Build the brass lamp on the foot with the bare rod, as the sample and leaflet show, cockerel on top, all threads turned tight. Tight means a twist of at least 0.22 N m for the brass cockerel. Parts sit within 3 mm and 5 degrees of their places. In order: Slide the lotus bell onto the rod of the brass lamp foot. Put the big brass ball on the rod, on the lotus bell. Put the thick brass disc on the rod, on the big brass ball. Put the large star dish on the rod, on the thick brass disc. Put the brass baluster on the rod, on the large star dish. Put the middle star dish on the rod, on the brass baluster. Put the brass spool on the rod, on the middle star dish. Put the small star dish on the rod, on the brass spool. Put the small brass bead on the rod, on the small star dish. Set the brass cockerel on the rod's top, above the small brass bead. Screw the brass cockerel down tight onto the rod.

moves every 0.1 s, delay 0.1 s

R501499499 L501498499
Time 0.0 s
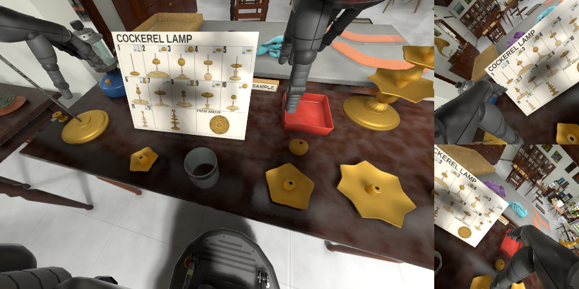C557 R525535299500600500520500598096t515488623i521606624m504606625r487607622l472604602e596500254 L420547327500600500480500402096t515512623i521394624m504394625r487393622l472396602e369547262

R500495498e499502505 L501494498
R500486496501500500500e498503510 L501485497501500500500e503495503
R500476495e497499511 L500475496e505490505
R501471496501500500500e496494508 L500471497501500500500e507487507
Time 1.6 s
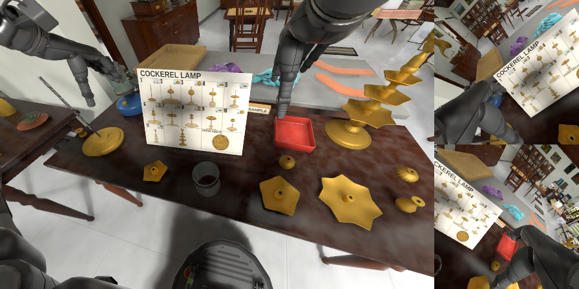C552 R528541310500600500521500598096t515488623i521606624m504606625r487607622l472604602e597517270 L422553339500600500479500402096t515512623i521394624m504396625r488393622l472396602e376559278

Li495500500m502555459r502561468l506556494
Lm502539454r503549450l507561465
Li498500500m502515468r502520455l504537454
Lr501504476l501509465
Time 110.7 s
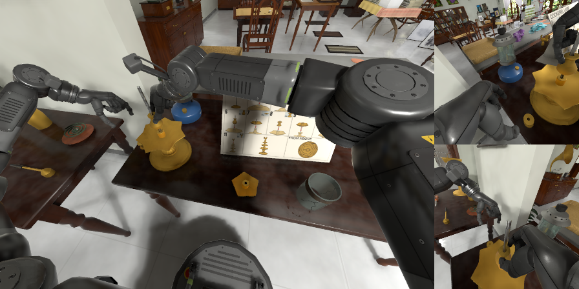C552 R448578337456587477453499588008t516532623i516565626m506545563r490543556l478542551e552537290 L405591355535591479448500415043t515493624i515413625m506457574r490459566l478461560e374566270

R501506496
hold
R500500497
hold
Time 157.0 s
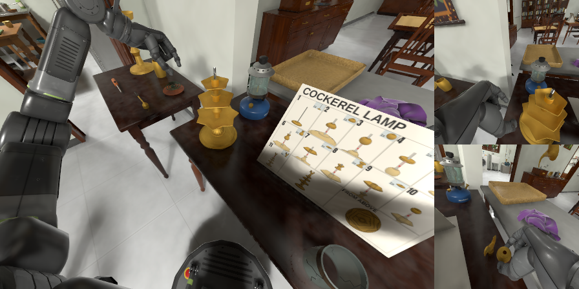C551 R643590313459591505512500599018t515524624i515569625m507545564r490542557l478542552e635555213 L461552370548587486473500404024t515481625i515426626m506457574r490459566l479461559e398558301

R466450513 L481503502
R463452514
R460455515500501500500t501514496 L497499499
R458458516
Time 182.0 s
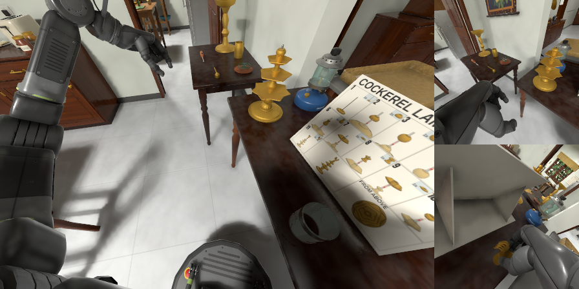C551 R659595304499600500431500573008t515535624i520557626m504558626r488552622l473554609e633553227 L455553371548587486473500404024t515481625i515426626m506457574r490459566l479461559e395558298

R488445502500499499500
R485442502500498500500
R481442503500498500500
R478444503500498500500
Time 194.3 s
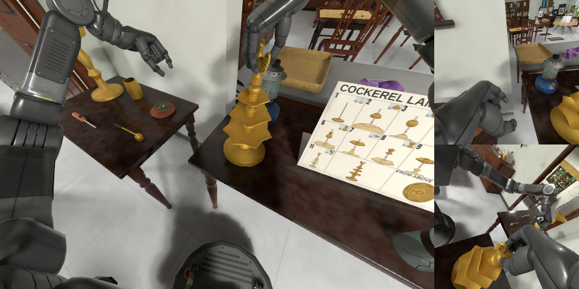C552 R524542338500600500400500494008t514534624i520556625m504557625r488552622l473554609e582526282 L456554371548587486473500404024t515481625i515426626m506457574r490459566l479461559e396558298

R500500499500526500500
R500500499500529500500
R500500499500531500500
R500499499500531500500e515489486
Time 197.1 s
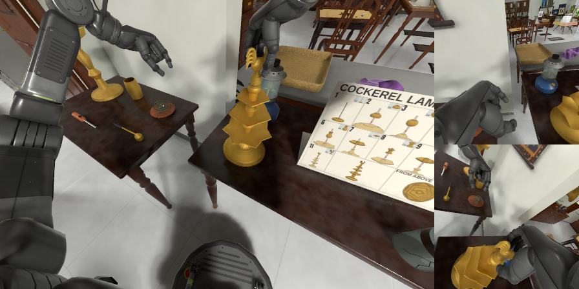C552 R523542340500600500463500593050t515515624i521580625m504580625r488579622l472577611e592509268 L456553371548587486473500404024t515481625i515426626m506457574r490459566l479461559e395558298

Rt500482500i500516500m500517500r500518500l500517494
Rt500484499i500515499m500516500r500516499l501512494
Rr500510499l500508496
Rr500506499
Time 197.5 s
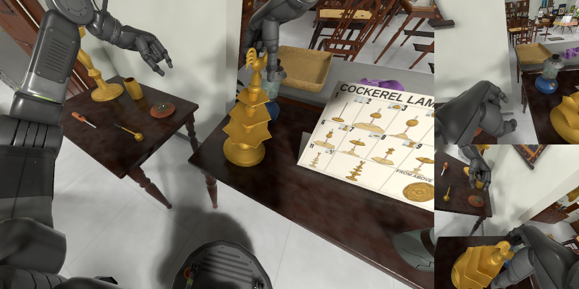C552 R523542340500600500463500593091t515494624i521600625m504599625r487598622l472598606e592509268 L456553371548587486473500404024t515481625i515426626m506457574r490459566l479461559e395558298

Rl500502499
Rr500502500
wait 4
R496492504500499500500
R487480513500498500500
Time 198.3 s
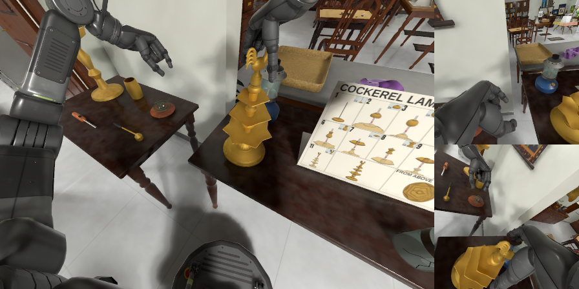C552 R523542340500600500463500593096t515488623i521606624m504606625r487607621l472604602e592509268 L456553371548587486473500404024t515481625i515426626m506457574r490459566l479461559e395558298

R478476517500496500500
R473485514500495500500e468495513
R474495514501495500500
R479499521501495500500
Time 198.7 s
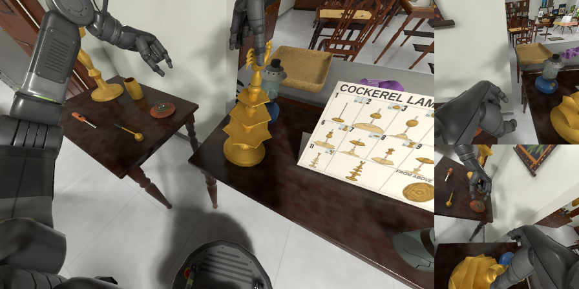C551 R516535345500600499459501591096t515488623i521606624m504606625r487607621l472604602e583508272 L456554371548587486473500404024t515481625i515426626m506457574r490459566l479461559e396558298

R490500527501494500500
R502500531500494500500t501502501
R516500526500494500500
R526500517501494500500
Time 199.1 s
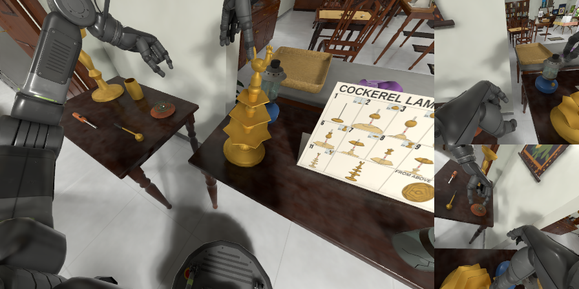C551 R511536356500600500452501588096t515485622i521606624m504606625r487607621l472604602e572512278 L456554371548587486473500404024t515481625i515426626m506457574r490459566l479461559e396558298

R532499503501494500500t498503501
R534498489501494500500
R527498476500494501500t496500500e535500488
R517499467500494500500t497497499e535498484
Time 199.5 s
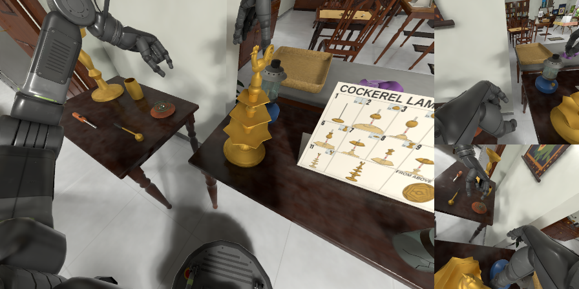C551 R521536359500600500445500583096t517491624i521606624m504606625r487607621l472604602e577515279 L456554371548587486473500404024t515481625i515426626m506457574r490459566l479461559e396558298

R502499463500493500500t498496499e527498486
R487499464500493500500t499496499e515497491
R475498472500494500500t501497499
R466499482500494500500t502498499
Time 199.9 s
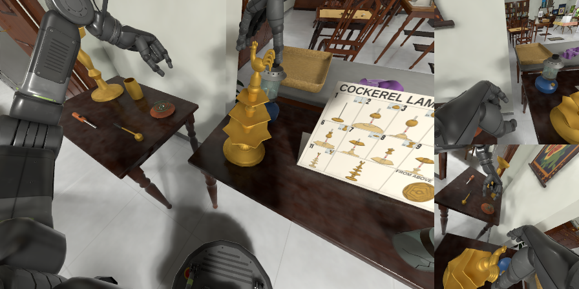C551 R522536345500600500437500577096t512487623i521606624m504606625r487607621l472604602e588514273 L456553371548587486473500404024t515481625i515426626m506457574r490459566l479461559e395558298

R464499496499494500500t503500500
R466500509499494500500t503501501
R475500521500494501500t503503501
R487500529500494501500t502503501
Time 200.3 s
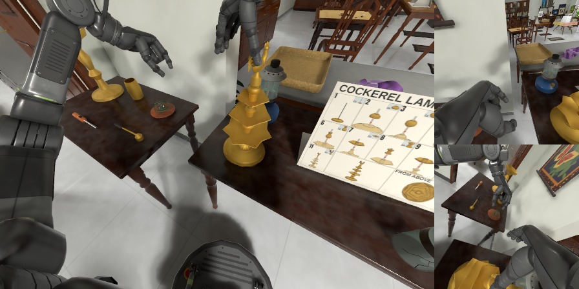C551 R509536345501600500431501572096t515485622i521606624m504606625r487607621l472604602e581513276 L456554371548587486473500404024t515481625i515426626m506457574r490459566l479461559e396558298

R502499530500494500500t500504501
R515499527501494500500
R526500517501494500500t498503501
R533499506501494500500t496502501e509504500
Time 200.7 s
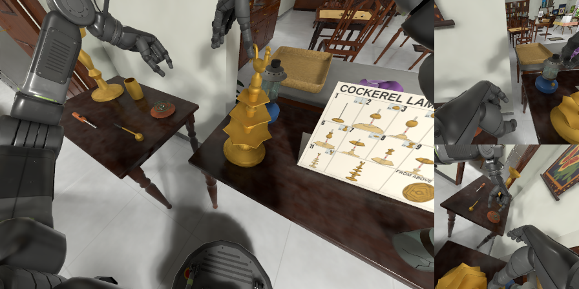C551 R508536355500600499426501567096t519488623i521606624m504606625r487607621l472604602e570517282 L456554371548587486473500404024t515481625i515426626m506457574r490459566l479461559e396558298

R534499492500494500500t495500500e524502494
R529498478501493500500t496498498
R518499468500493500500t497495497
R506499462500494500500t498494498
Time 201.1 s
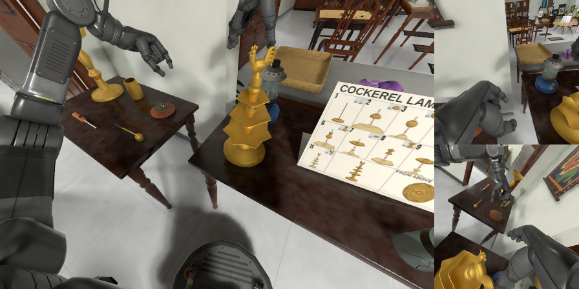C551 R521536352500600500420500559096t514492624i521606624m504606625r487607621l472604602e578518280 L456554371548587486473500404024t515481625i515426626m506457574r490459566l479461559e396558298

R491499463500494500500t500494499
R478499468500494500500e506497496
R469499479499494500500t503499500e490495502
R465499492499494500500t503502501e478498508
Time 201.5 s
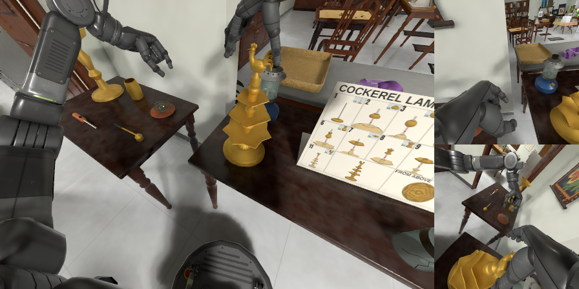C551 R516536340500600501415500553096t513485622i521606624m504606625r487607621l472604602e587518276 L456554371548587486473500404024t515481625i515426626m506457574r490459566l479461559e395558298

R467500506500494501500t502502501e469501514
R473500519500493501500t501502501e461502515
R486499526500494500500e460505514
R499499530500494500500e460506512
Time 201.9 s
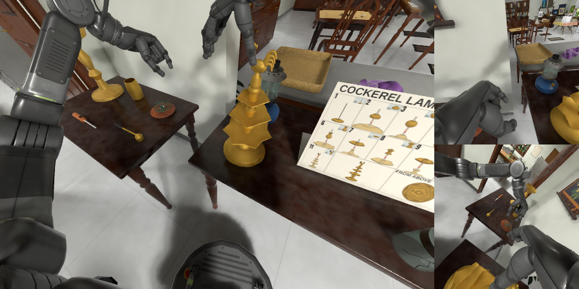C551 R504536343500600500411500545096t515487623i521606624m504606625r487607621l472604602e577517280 L456554371548587486473500404024t515481625i515426626m506457574r490459566l479461559e396558298

R513499527500494500500
R524499519501494500500t498501500
R533500507501494500500
R536499494501494500500t496496499
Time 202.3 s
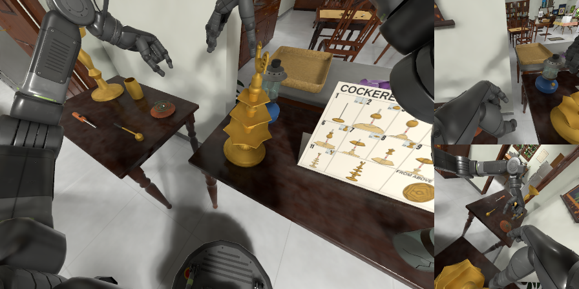C551 R510536353500600500407500538096t517492624i521606624m504606625r487607621l472604602e565519284 L456554371548587486473500404024t515481625i515426626m506457574r490459566l479461559e396558298

R532499480500493500500t498495498
R522498468500493500500
R508499463500494500500t501500500e536501489
R494499462500494500500
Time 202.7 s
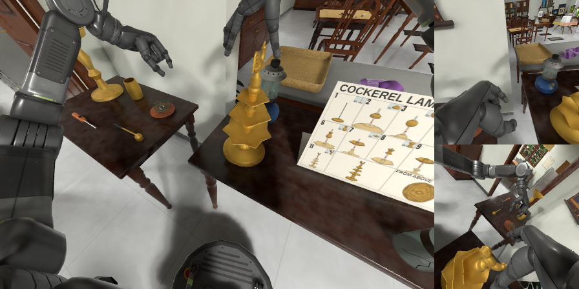C551 R520536345500600500404500529096t514486622i521606624m504606625r487607621l472604602e577521282 L456553371548587486473500404024t515481625i515426626m506457574r490459566l479461559e395558298

R481499468499494500500t501501501
R471499476499494500500
R467500489500494500500
R467499502500494501500
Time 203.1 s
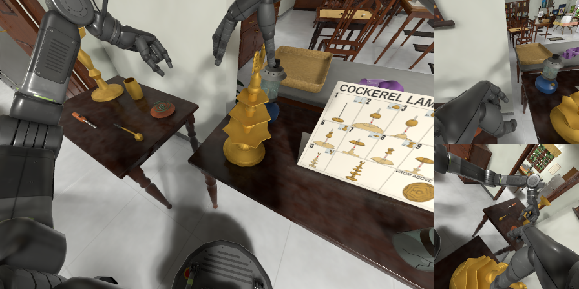C551 R512536335501600500402501522096t515488623i521606624m504606625r487607621l472604602e583521280 L456553371548587486473500404024t515481625i515426626m506457574r490459566l479461559e395558298

R474499516500494501500
R483499526500494500500
R497500529500494500500e453496508
R510500527500494500500t498501500e456494503
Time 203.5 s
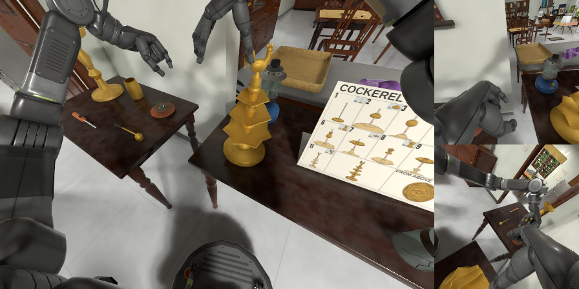C551 R503536342500600500401500514096t517487623i521606624m504606625r487607621l472604602e569521284 L456553371548587486473500404024t515481625i515426626m506457574r490459566l479461559e396558298

R522499521501495500500e466494501
R531500512501496500500t496500500
R535499500t496498499
R535499487t497497499
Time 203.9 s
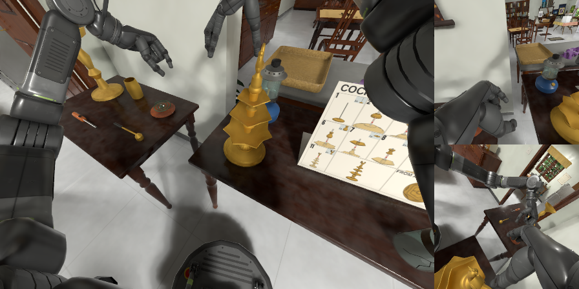C552 R509536349500600500400500508096t516491624i521606624m504606625r487607621l472604602e557519284 L456554371548587486473500404024t515481625i515426626m506457574r490459566l479461559e396558298

R527499475t499496499
R515499466
R501499465t502498499
R489499471t503500500
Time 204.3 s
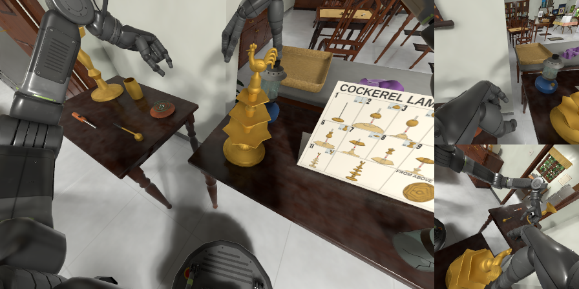C552 R519536340500600500400500507096t512486622i521606624m504606625r487607621l472604602e576521282 L456553371548587486473500404024t515481625i515426626m506457574r490459566l479461559e395558298

R483499481t503501501
R483500490t503503502
R488499496t501505502
R494499498t499507503
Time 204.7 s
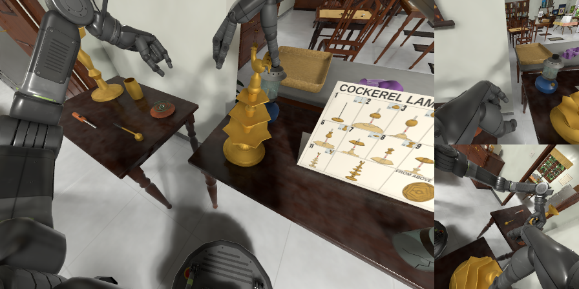C551 R514537334501600500400501507096t518482621i521606624m504606625r487607621l472604602e581521280 L455553371548587486473500404024t515481625i515426626m506457574r490459566l479461559e395558298

Rt496508503
Rt495509503
Rt494509502
Rt493508502
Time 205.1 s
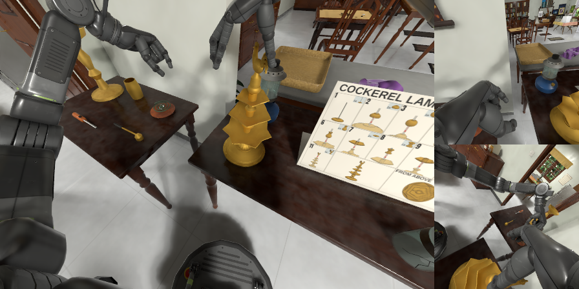C551 R513536333501600500400501508096t520485622i521606624m504606625r487607621l472604602e580521281 L456553371548587486473500404024t515481625i515426626m506457574r490459566l479461559e395558298

R502500501t494508502i500496501m500495500r500495500l500497502
R508502503t495512502i500490501m500490500r500489500l500493504
R514503505t495516502i500488501m500488500r500488500l500491504
R517504506t494515501i500488500m500488500r500488500l500491504
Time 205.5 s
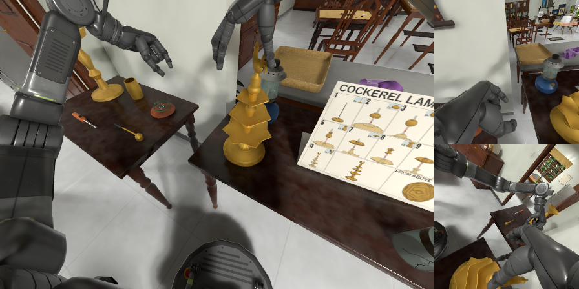C551 R514537334501600500400501508093t521490623i521598626m504599625r487599621l472599605e581521281 L456553371548587486473500404024t515481625i515426626m506457574r490459566l479461559e396558299

R517504506t493511501i500489500m500488500r500488500l500492503
R517505507t493504501i500489500m500488500r500488500l500491502
R517505507t493494499i500489500m500488500r500488500l501491501
R516504506t495496500i500501500m500502500r500498500l500496500
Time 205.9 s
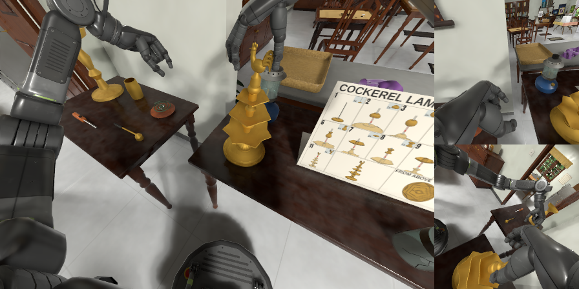C551 R520538336501600500400501508069t519500625i521583626m504584625r487584621l472587609e583523280 L456554371548587486473500404024t515481625i515426626m506457574r490459566l479461559e396558299

R514501502t498509501i500495499m500498499r500499500l500498500
Rt500522501i500492499m500497499r500498500l500496500
R504499498t500499499i500496500m500495500
Rt500495498i500500501m500496501r500497500
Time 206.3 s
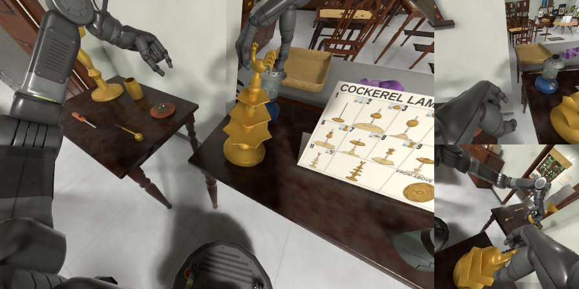C551 R525539337500600500400500507053t515510626i521576625m504580624r487580622l472582609e585524280 L456553371548587486473500404024t515481625i515426626m506457574r490459566l479461559e395558298

Rt500498499
Rt500507499
R501499499t500510500
Rt500510500
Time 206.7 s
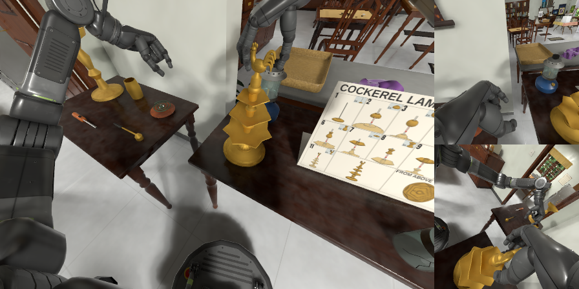C552 R525539337500600500400500507055t515508625i521577626m504577625r487578622l473580609e586524280 L456553371548587486473500404024t515481625i515426626m506457574r490459566l479461559e395558298

Rt500505500i500496499m500498500
R501499498500499500500t500501500i500500499m500501500
R501499499500495500500t500502500i500501500m500501500
R501499499500491500500
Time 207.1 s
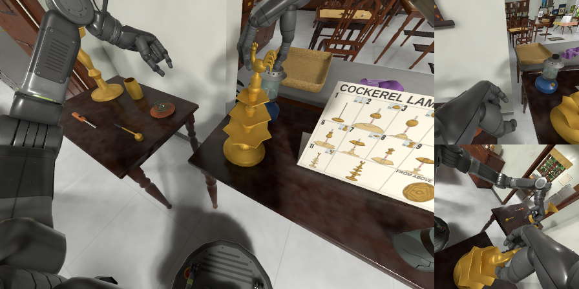C551 R525539337500600500400500506048t515514625i521576625m504577625r487578622l473580609e585524280 L456553371548587486473500404024t515481625i515426626m506457574r490459566l479461559e395558298

R501499499500487500500
R501500499500485500500
R501500499500484501500e481498506
R501500499500484500500
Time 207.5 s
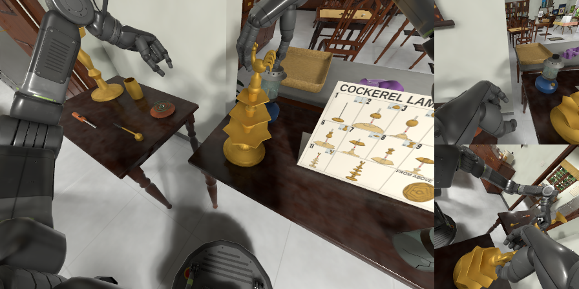C551 R525539337500600500401500489047t515516625i521578626m504578625r487578622l473580609e581524282 L456553371548587486473500404024t515481625i515426626m506457574r490459566l479461559e395558298

R502498499500485500500
R501499499500486500500
R501499499500489500500
R501500498500492500500
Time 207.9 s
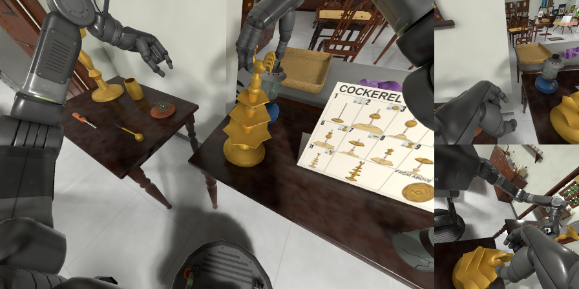C551 R525540338500600500405499469047t515516625i521578626m504578625r487578622l473580609e573524284 L456554371548587486473500404024t515481625i515426626m506457574r490459566l479461559e396558298

R501499498
hold
hold
hold
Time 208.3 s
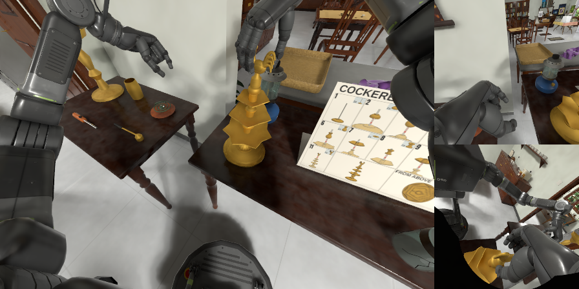C551 R525540338500600499407500464047t515516625i521578626m504578625r487578622l473580609e569523285 L456554371548587486473500404024t515481625i515426626m506457574r490459566l479461559e396558298

hold
hold
R501500499
R501501500
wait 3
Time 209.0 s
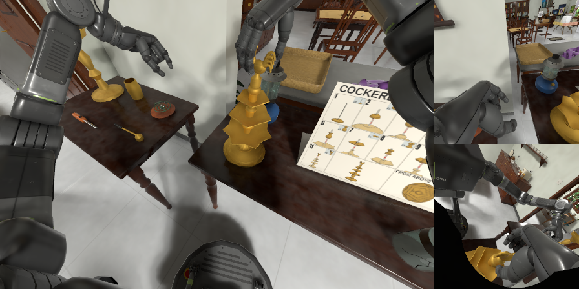C551 R525540338500600499407500464047t515516625i521578626m504578625r487578622l473580609e568524285 L456554371548587486473500404024t515481625i515426626m506457574r490459566l479461559e396558298

Rt500503500i500497500m500497500r500497500l500496500
Rt500506500i500494500m500495500r500495500l500494500
Ri500494500m500495500r500495500l500494500
Rt499505500i500494500m500495500r500495500l500494500
Rt499505500i500494500m500495500r500495500l500495500
Rt500505500i500494500m500495500r500495500l500495500
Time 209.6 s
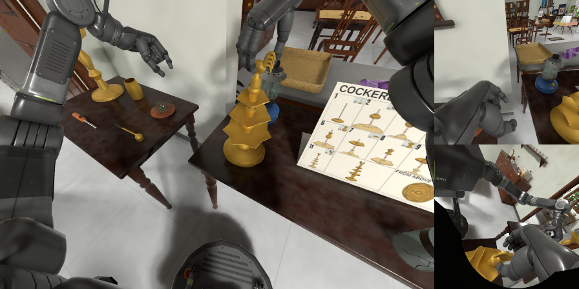C551 R525540338500600499407500464035t515521625i521571626m504572625r488572622l472573609e568524285 L456554371548587486473500404024t515481625i515426626m506457574r490459566l479461559e396558298

Rt500506500i500494500m500495500r500495500l500495500
Rt500506500i500494500m500495500r500495500l500495500
Rt500506500i500494500m500495500r500495500l500495500
Rt500506500i500494500m500495500r500498500l500495500
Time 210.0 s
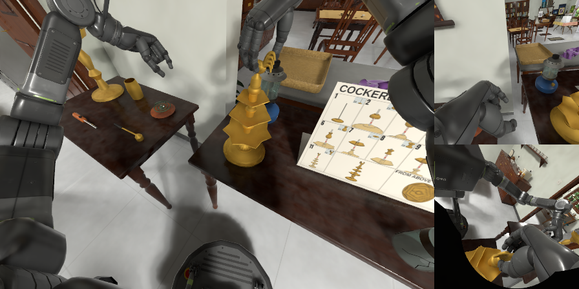C551 R525540338500600499407500464021t515528625i521563626m504566625r487566622l472567609e568524285 L456554371548587486473500404024t515481625i515426626m506457574r490459566l479461559e396558298

Rt500501500i500493500m500497500r500501500l500495500
Rt500501499i500493499m500500499r500501500l500495500
Ri500493499l500495500
Rt501511498i500496499m500496499r500498499l500494500
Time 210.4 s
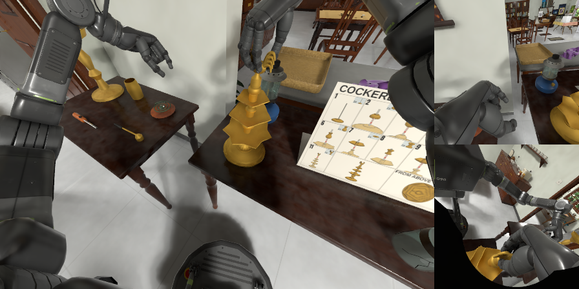C551 R525540338500600500407500464015t515529625i521555626m504564626r487566622l472560609e568524285 L456554371548587486473500404024t515481625i515426626m506457574r490459566l479461559e396558298

Rt502523493i499492496m501492498r500497499
Rt503528490i499489495m501491497r500496499
Rt502526490i499489495
Ri499488495m500491497
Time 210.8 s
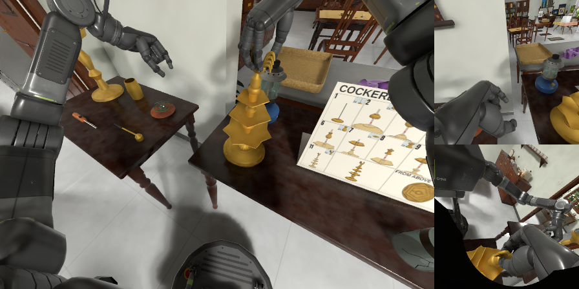C551 R525540338500600499407500464011t515532625i521554625m504563626r487565622l472555609e568524285 L456554371548587486473500404024t515481625i515426626m506457574r490459566l479461559e396558298

Rr501496499
hold
R500500498501500500500
hold
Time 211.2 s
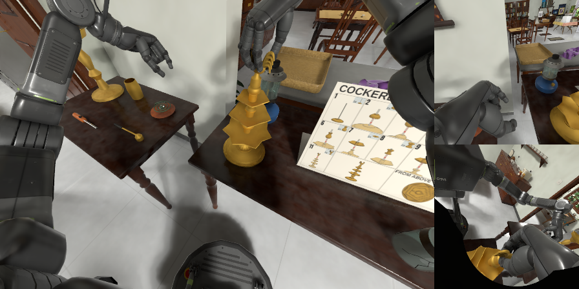C551 R525540338500600499407500464010t516533625i520554625m504562626r487564622l472555609e568524285 L456554371548587486473500404024t515481625i515426626m506457574r490459566l479461559e396558298

Rt501526490i500487494m501491496
Rt501529488i500485493r501496499
R501499499500502500500t502533485i499483492m501489496
R501499498500506500500
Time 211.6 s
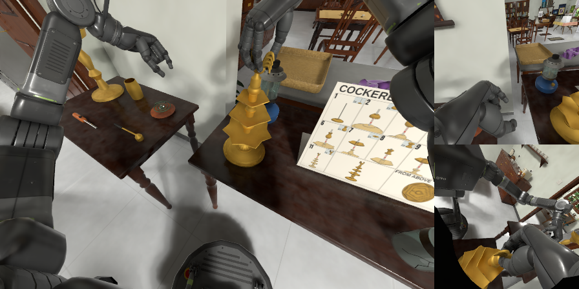C551 R525540338500600500407500464010t516533625i521553625m504562626r487564622l472555609e569524285 L456554371548587486473500404024t515481625i515426626m506457574r490459566l479461559e395558298

R500500498500512500500r500495498
R499500498500517500500m500489495
R499500499500522500500t501530487i498488494m500490495
R499500499500525500500t502532485i497486493m500489495e530499490
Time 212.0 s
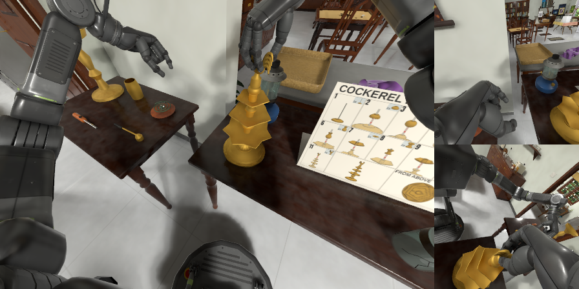C551 R525540338500600500403500477008t516534624i522551624m504562626r487564621l472555609e575524284 L456554371548587486473500404024t515481625i515426626m506457574r490459566l479461559e395558298

R499500499500527500500
R499500500501528501500r501495499
R501500504501529501500t502529486i503481491r501498500
R501500504501529500500
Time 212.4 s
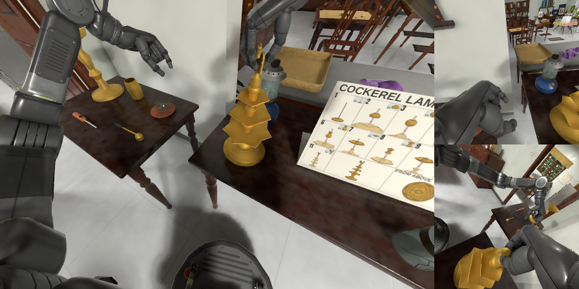C551 R523540337501600499400501507005t516537624i516554625m504559624r487561620l472555609e586523280 L456553371548587487473500404024t515481625i515426626m506457574r490459566l479461559e396558299

R502500504500529500500
R502500503501528500500t499528487m500492497r500498499e512486487
R502500502501528500500
R503500502501529499500
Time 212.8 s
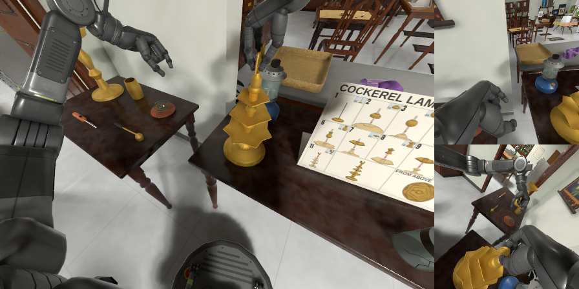C551 R523540338500600499410500543005t518537623i520554625m504559624r488561621l472555609e592520275 L456554371548587486473500404024t515481625i515426626m506457574r490459566l479461559e396558299

R503500503500529500500
R503500503500528500500
R504500502500529500500e496481490
R504500502500529499500t497528487e492478490
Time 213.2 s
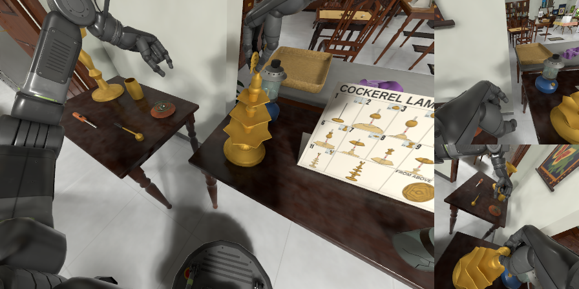C551 R522540339500600500432500573005t518537624i520554625m504559625r488561620l472555609e594515271 L456554371548587486473500404024t515481625i515426626m506457574r490459566l479461559e396558299

R504500502500527499500e489479492
R505500501500524499500
R505500501500520499500
R505500501500516499500
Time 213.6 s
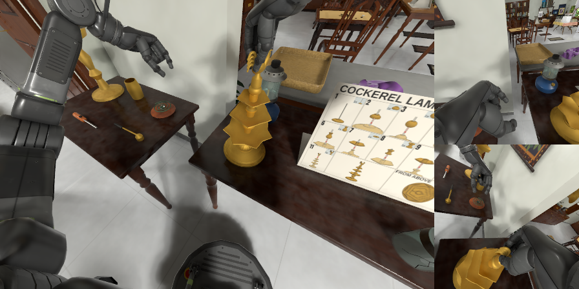C551 R521540340499600500462500592005t517537624i520554625m504560625r488561621l472555609e591507267 L456554371548587486473500404024t515481625i515426626m506457574r490459566l479461559e396558299

R506500500500511499500
hold
Rt496527487
hold
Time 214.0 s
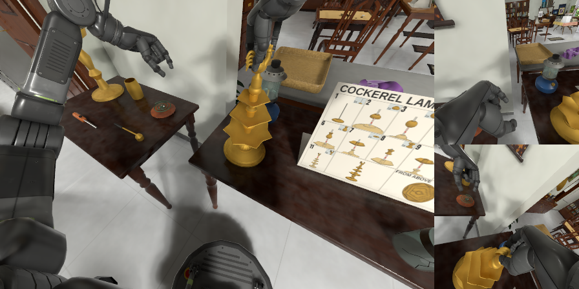C551 R521540340499600500480499598005t517537623i520554625m504560625r488561621l472555609e589504266 L456554371548587486473500404024t515481625i515426626m506457574r490459566l479461559e396558298

hold
R505500500500505499500
R505500501500510499500
R504500501500515499500
R505500502499519499500
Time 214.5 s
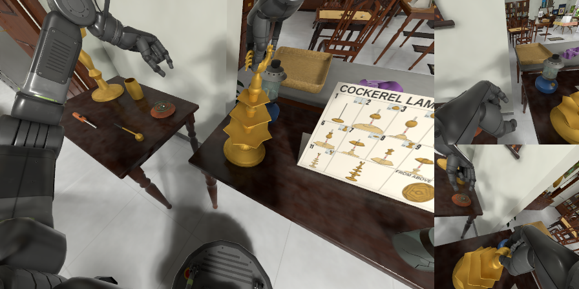C551 R521540341499600501487499599005t517537623i520554625m504560625r488561621l472555609e587504267 L456554371548587486473500404024t515481625i515426626m506457574r490459566l479461559e396558298

R505500502499522500500t495527487e480488499
R505500502500525500500
R505500502500526499500
R506500502500526499500
